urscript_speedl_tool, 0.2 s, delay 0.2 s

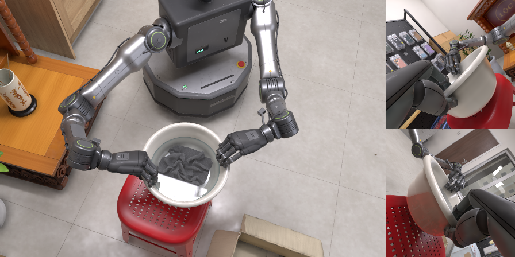R -120 1147 421, 46 83 -31, 88 -39 28, 0, tips 18 47 146, 24 61 149, 4 63 149, -14 68 144, -33 64 130. L 132 1148 501, -54 78 -32, 75 62 22, 0, tips 19 -49 147, 28 -63 149, 5 -66 149, -14 -73 144, -32 -80 130. Camera 1685, 2 88 47, 100 -3 0

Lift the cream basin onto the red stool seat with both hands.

speedl(in_tool([-0.025, -0.071, 0.031, 0.00, 0.00, 0.00]), a=5) # right
rq_move(254) # right
set_thumb([0.000, 0.000, 0.000]) # right
set_index([0.000, 0.000, 0.000]) # right
set_middle([0.000, 0.000, 0.000]) # right
set_ring([0.000, 0.000, 0.000]) # right
set_little([0.000, 0.000, 0.000]) # right
speedl(in_tool([-0.025, -0.023, 0.080, 0.00, 0.00, 0.00]), a=5) # left
rq_move(255) # left
set_thumb([0.000, 0.000, 0.000]) # left
set_index([0.000, 0.000, 0.000]) # left
set_middle([0.000, 0.000, 0.000]) # left
set_ring([0.000, 0.000, 0.000]) # left
set_little([0.000, 0.000, 0.000]) # left
